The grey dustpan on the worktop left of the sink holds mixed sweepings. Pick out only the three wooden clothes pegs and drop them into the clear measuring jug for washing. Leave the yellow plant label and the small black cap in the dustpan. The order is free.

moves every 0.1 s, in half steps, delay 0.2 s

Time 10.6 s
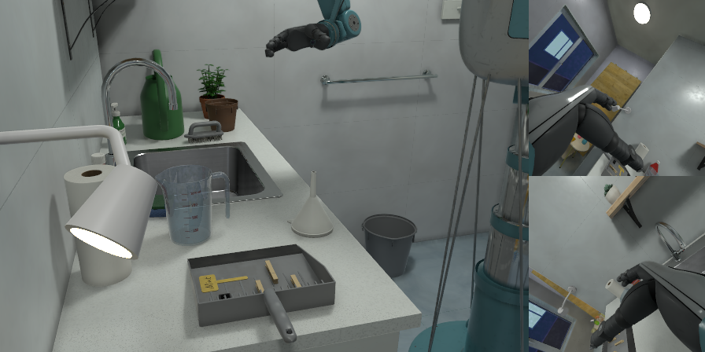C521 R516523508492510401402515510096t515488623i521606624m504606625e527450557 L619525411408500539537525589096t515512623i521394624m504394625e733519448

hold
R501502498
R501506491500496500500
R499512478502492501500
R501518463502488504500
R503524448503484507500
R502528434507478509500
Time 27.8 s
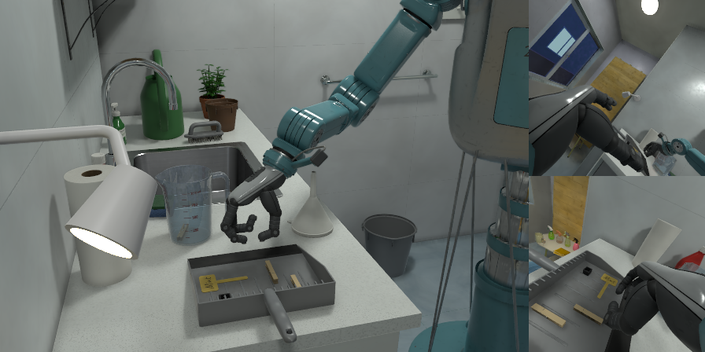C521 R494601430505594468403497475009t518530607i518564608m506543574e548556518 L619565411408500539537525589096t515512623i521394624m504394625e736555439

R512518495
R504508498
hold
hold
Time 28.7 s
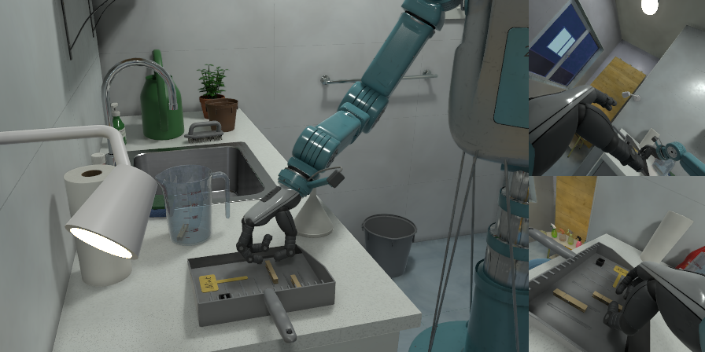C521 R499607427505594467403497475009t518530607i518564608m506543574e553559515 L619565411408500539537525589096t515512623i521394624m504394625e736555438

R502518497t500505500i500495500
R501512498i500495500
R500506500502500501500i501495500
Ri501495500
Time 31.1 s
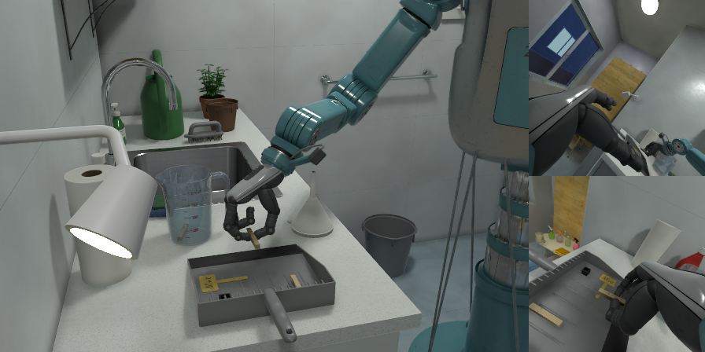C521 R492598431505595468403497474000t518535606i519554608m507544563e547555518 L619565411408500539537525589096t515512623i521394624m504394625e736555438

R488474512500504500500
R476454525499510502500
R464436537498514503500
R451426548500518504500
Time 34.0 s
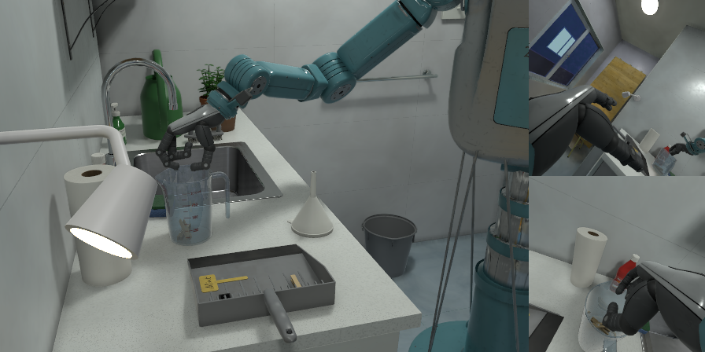C521 R459577461491594467400490500011t518528606i518564608m507544568e537545531 L619565411408500539537525589096t515512623i521394624m504394625e736555439

R504498498m500500503
R511494493500496500500t499501500
R520488486501490498500
R531484474501482498500
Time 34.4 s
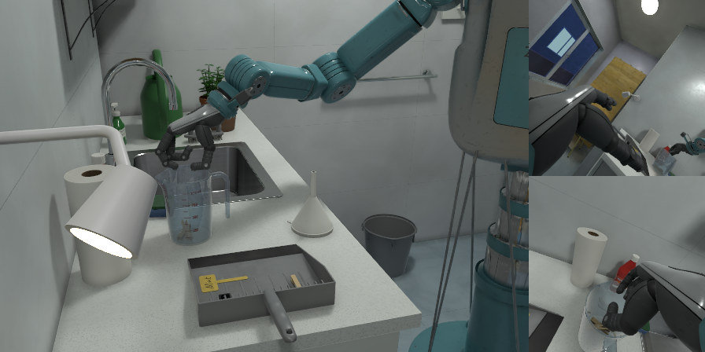C521 R459577461490594467401490500012t518528606i517566608m507543574e537545531 L619565411408500539537525589096t515512623i521394624m504394625e736555439

R541486462501474498500
R548492454501468498500
R548500450501466498500
R548510450502464497500
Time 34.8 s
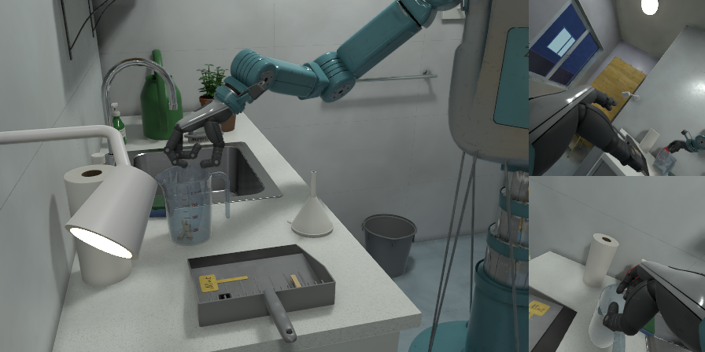C521 R466574456496594467401491488011t517529606i517566608m507543574e537544532 L619565411408500539537525589096t515512623i521394624m504394625e736555439

R548518450500464496500
R546522453499464497500
R546528453501466498500
R545532455501466498500
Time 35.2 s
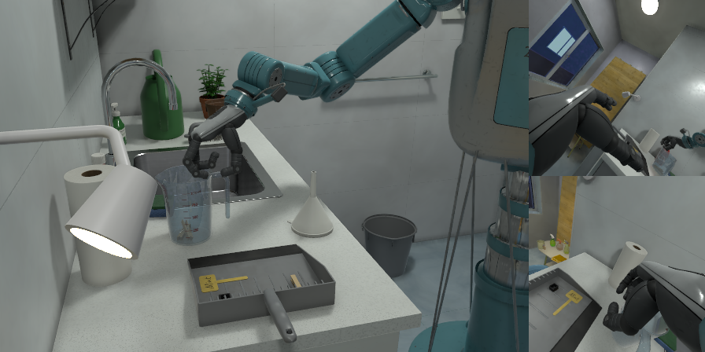C521 R477576445506595468408493463011t517529606i517566608m507543574e536544530 L619565411408500539537525589096t515512623i521394624m504394625e736555439

R545536455500464496500
R544538457500464496500
R547542456501466498500
R554552453501472498500
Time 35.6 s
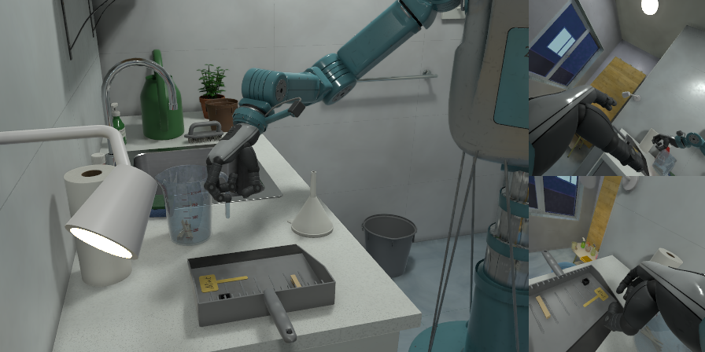C521 R487583435516595472420495440011t517529606i517566608m507543574e536545526 L619565411408500539537525589096t515512623i521394624m504394625e736555439

R559560451501478498500
R560564454500488500500
R557562459500496500500
R545554471
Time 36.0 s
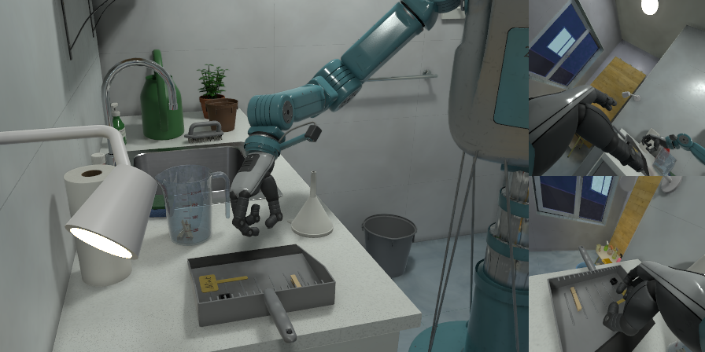C521 R499594425523595477435497424011t517529606i517566608m507543574e539548519 L619565411408500539537525589096t515512623i521394624m504394625e736555439

R530542481
R515526490
R507514497
hold
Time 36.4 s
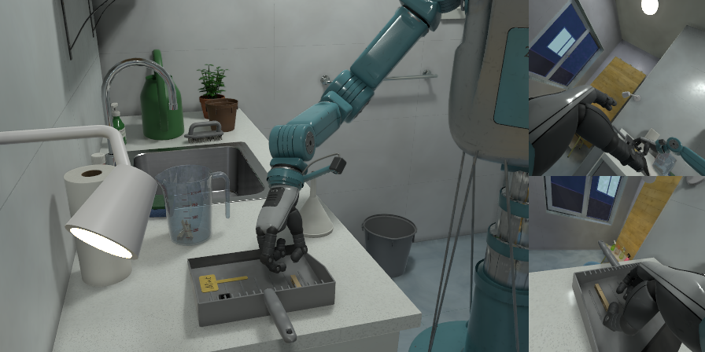C521 R509605419523595477436497423011t517529606i517566608m507543574e545553513 L619565411408500539537525589096t515512623i521394624m504394625e736555439

R500502500
hold
hold
R501502491
R503506483
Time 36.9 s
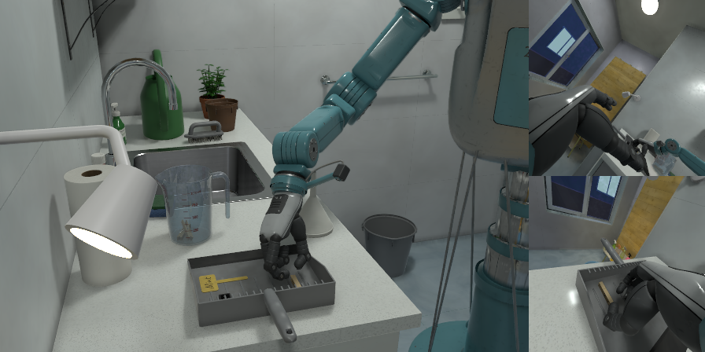C521 R509607418523595477436497423011t517529606i517566608m507543574e545553512 L619565411408500539537525589096t515512623i521394624m504394625e736555439

R503514479497498501500
R503520479t500502500i500497500
R501518487t501505500i501495500
R500512496
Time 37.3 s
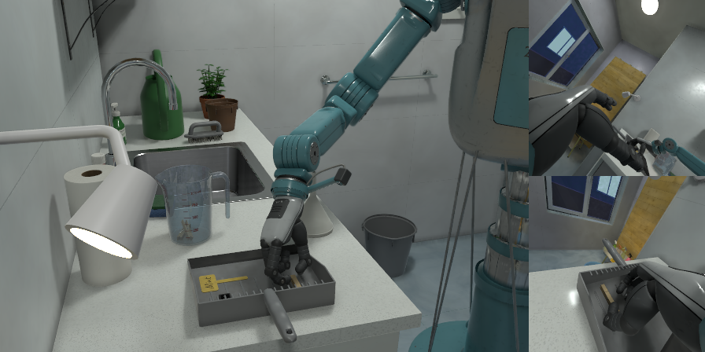C521 R510608415523594477437496423011t517529606i517566608m507543574e546553509 L619565411408500539537525589096t515512623i521394624m504394625e736555439

Ri500495500
Ri500495500
Rt500501500i501495500
Rt500502500i501495500
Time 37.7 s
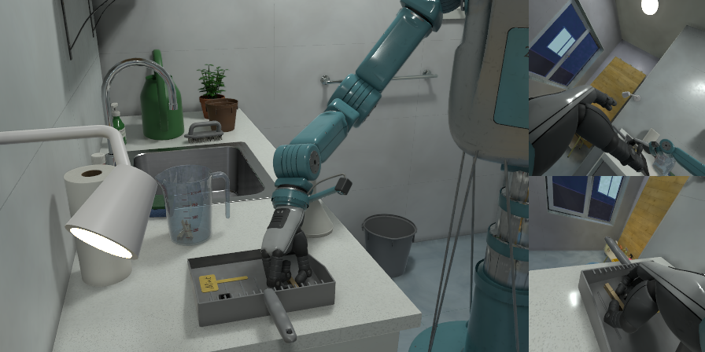C521 R510611414523594476437496422004t518533606i518561608m507543574e547553507 L619565411408500539537525589096t515512623i521394624m504394625e736555439

Rt500503500i501495500
Rt500499500i500499499
Rt500501499i500498498m500500499
R500502500t500503498i500497497m500500497
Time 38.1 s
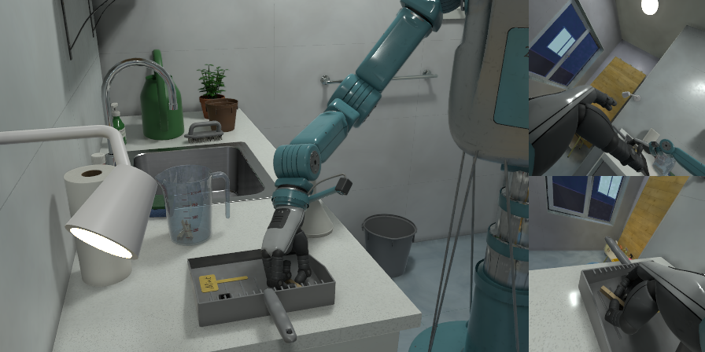C521 R510611414523594476437496422000t518535606i519556608m507543574e547553507 L619565411408500539537525589096t515512623i521394624m504394625e736555439

Rt501505497i501496497
R501498498i501496498m500500497
R500492500t501505498i501495498m500500497
R497484501m500500497
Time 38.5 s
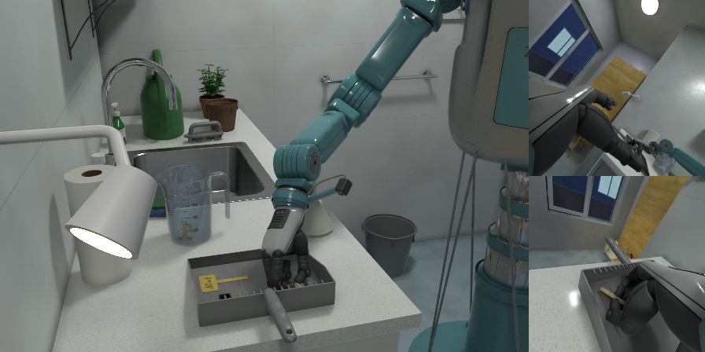C521 R510611414523594476437496422000t518535605i519555607m507543572e547553507 L619565411408500539537525589096t515512623i521394624m504394625e736555439

R491472507m500500497
R485460510m500500497
R475456518
R471460522m500500497
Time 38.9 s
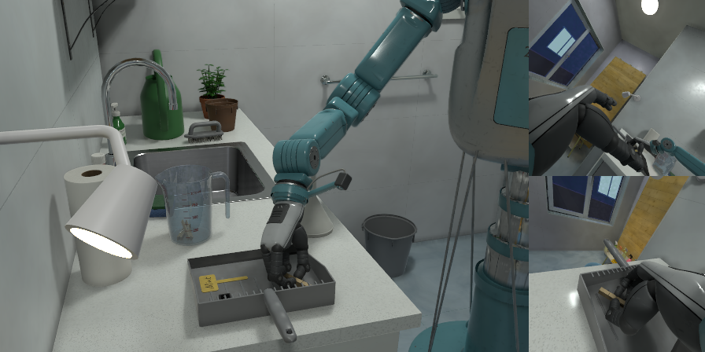C521 R510608414523594476437496422000t518535606i519554607m507543569e546553508 L619565411408500539537525589096t515512623i521394624m504394625e736555439

R472470520
R479482516
R488490509m500501498
R492494505
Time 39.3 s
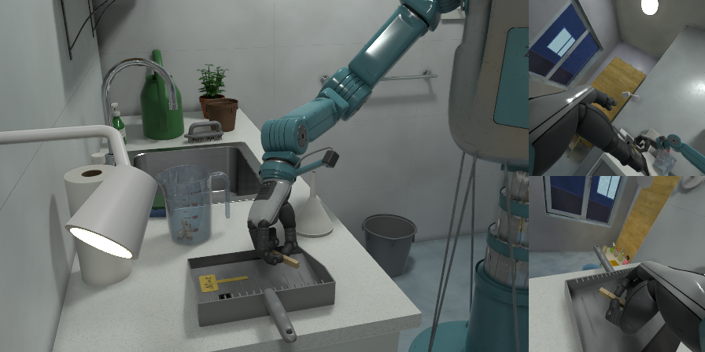C521 R504600418523594476437496422000t518535606i519554607m507543565e542550512 L619565411408500539537525589096t515512623i521394624m504394625e736555438

hold
hold
hold
R490498508503500502500
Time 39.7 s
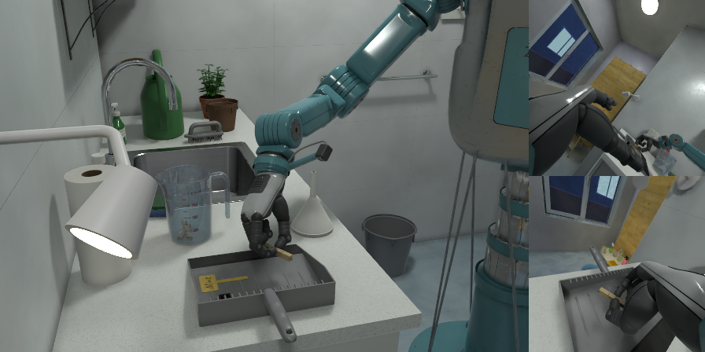C521 R502598419523594476437496422000t518535606i519554607m507544563e541549513 L619565411408500539537525589096t515512623i521394624m504394625e736555438

R481494517506498506500
R467484529509494512500
R456476539512492519500
R449468547516490524500
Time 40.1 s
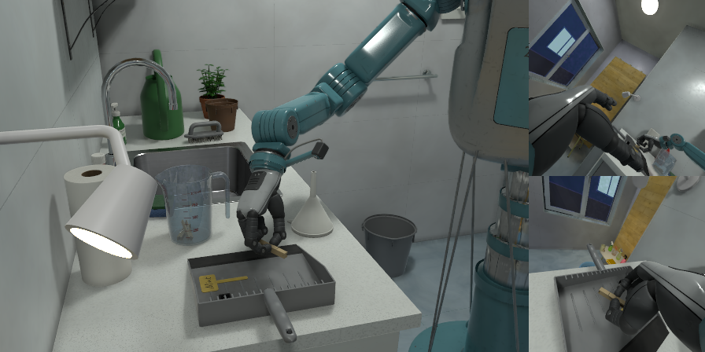C521 R499597422521596479438496422000t518535606i519554607m507544563e540548514 L619565411408500539537525589096t515512623i521394624m504394625e736555439

R449462551520488526500
R449458551521488527500
R450456549520488528500
R453454549520488528500
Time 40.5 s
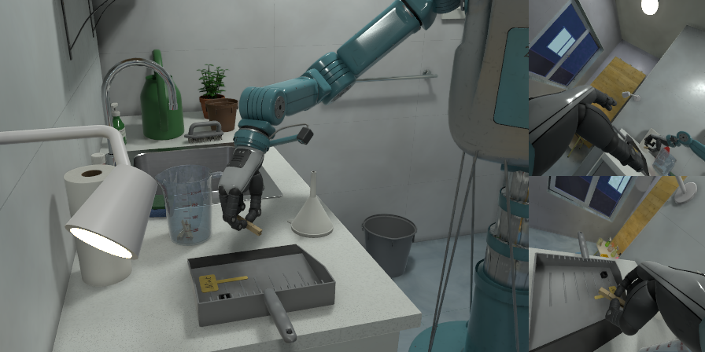C521 R488590433504600492445496417000t518535606i519554607m507544563e534543519 L619565411408500539537525589096t515512623i521394624m504394625e736555438

R454452550521488527500
R452450550521488527500
R451448552520488526500
R447448557516492521500
